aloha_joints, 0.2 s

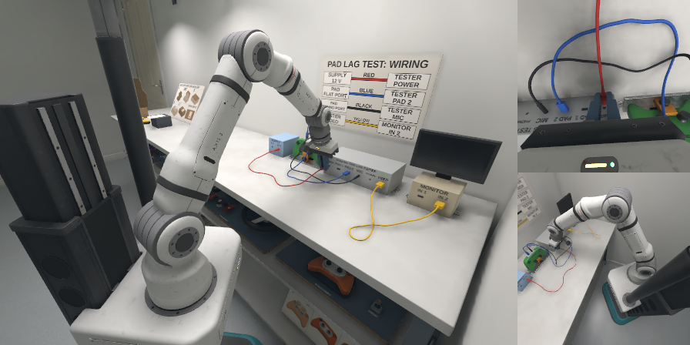R joints -53 31 94 -2 36 6, 444 510 49, 22 26 -94, -76 65 0, 9. Torso joints 366. Base. Camera 299 -367 434, -12 89 -43, 99 12 -2
[-0.932, 0.540, 1.638, -0.036, 0.622, 0.098, 0.08, 0.366, 0.000, 0.000, 0.000]

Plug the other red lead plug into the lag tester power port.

[-0.931, 0.553, 1.616, -0.036, 0.625, 0.098, 0.00, 0.366, 0.000, 0.000, 0.000]
